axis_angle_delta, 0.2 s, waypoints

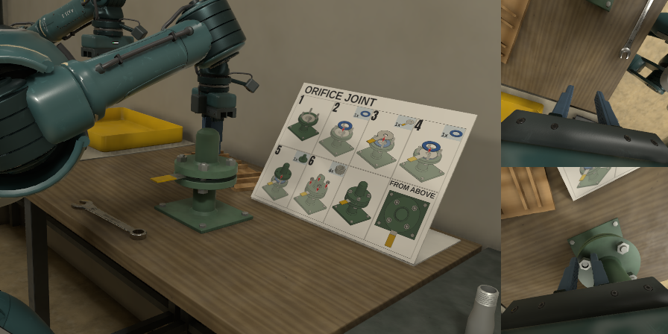R 439 136 133, 1 -1 -100, 17 -99 1, 24. L 256 333 222, 0 0 -100, -88 -48 0, 40. Base. Camera 53 -894 412, 41 87 -28, 91 -40 8

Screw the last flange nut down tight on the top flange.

right position: -0.1 0.2 0.0; rotation: -0.02 0.01 1.00 24.7; gripper: 3.3
left position: 0.0 0.0 0.0; gripper: 4.1
base: 0.0 0.0 0.0
